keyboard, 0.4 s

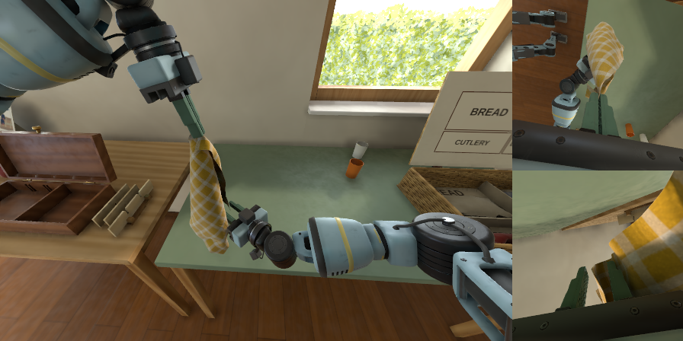R -89 430 342, -71 13 69, -70 0 -72, 30. L -114 146 306, 24 97 -2, 5 1 100, 1. Base. Head 3 39. Camera 541, 0 63 78, 100 0 0

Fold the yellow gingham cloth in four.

R> x15 L> x1
